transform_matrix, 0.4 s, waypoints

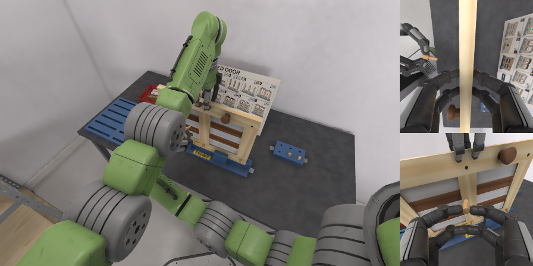R 555 -23 969, 59 -72 -38, -79 -61 -8, 8, tips 20 -12 130, 18 12 131, -18 5 130, -18 -5 130. L 617 -113 1055, 0 0 -100, 82 -57 0, 15, tips 19 15 145, 18 -16 146, -18 -16 146, -18 15 146. Base. Head -9 52. Camera 109 -12 1529, 61 -9 -79, -15 -99 0
right matrix: 0.169 -0.790 0.590 0.555 -0.345 -0.608 -0.715 -0.023 0.923 -0.082 -0.375 0.969; gripper: 0.008; thumb: 0.020 -0.012 0.130; index: 0.018 0.012 0.131; middle: -0.018 0.005 0.130; ring: -0.018 -0.005 0.130
left matrix: 0.572 0.820 0.000 0.617 0.820 -0.572 -0.004 -0.113 -0.003 0.003 -1.000 1.055; gripper: 0.015; thumb: 0.019 0.015 0.145; index: 0.018 -0.016 0.146; middle: -0.018 -0.016 0.146; ring: -0.018 0.015 0.146
base: 0.000 0.000 0.000
head: -0.150 0.900

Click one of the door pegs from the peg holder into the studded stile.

right matrix: 0.123 -0.588 0.799 0.648 -0.101 -0.808 -0.580 0.077 0.987 -0.009 -0.159 1.004; gripper: 0.000; thumb: 0.018 0.008 0.116; index: 0.017 -0.018 0.107; middle: -0.018 -0.023 0.106; ring: -0.018 0.023 0.106
left matrix: 0.572 0.820 0.000 0.617 0.820 -0.572 -0.004 -0.112 -0.004 0.003 -1.000 1.055; gripper: 0.001; thumb: 0.018 -0.015 0.128; index: 0.018 0.029 0.114; middle: -0.018 0.029 0.115; ring: -0.018 -0.028 0.117
